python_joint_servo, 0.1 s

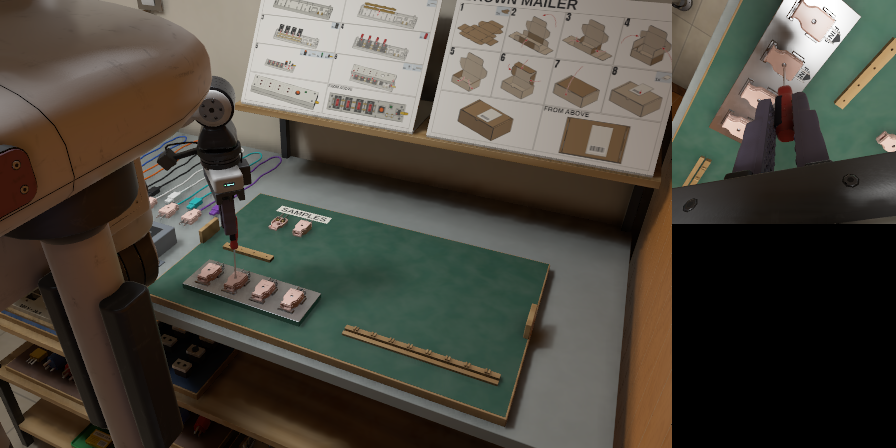R joints -79 96 78 136 77 94 -15, 559 58 964, 0 0 -100, 68 73 0, 15. Torso joints 632. Base. Camera -130 -481 1505, 76 37 -54, 43 -90 0
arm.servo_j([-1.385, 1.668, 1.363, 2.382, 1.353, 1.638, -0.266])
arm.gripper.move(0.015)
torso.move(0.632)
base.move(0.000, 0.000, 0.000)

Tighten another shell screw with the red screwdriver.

arm.servo_j([-1.377, 1.621, 1.351, 2.380, 1.374, 1.682, 0.261])
arm.gripper.move(0.005)
